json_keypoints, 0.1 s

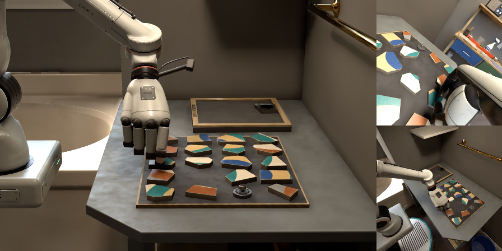R 473 -143 18, 1 0 -100, 9 -100 0, 3, tips 24 48 154, 26 84 155, 9 62 105, -14 57 94, -30 56 85. Base. Camera 520 -1418 535, 2 95 -32, 100 -2 0
{"arm": {"points": [471.7, -143.7, 137.6, 471.6, -132.0, 17.6, 473.6, -154.9, 17.6], "thumb": [24.4, 48.4, 154.3], "index": [25.9, 83.6, 155.4], "middle": [9.0, 61.6, 105.5], "ring": [-14.0, 57.4, 93.9], "little": [-30.3, 55.6, 84.6]}, "base": [0.0, 0.0, 0.000]}

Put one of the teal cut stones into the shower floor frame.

{"arm": {"points": [471.7, -143.1, 138.4, 471.3, -131.0, 18.5, 473.4, -154.6, 18.4], "thumb": [24.4, 48.3, 154.6], "index": [25.5, 84.4, 156.0], "middle": [8.9, 61.7, 106.0], "ring": [-14.0, 57.8, 94.0], "little": [-30.0, 55.6, 84.2]}, "base": [-0.1, 0.2, 0.000]}
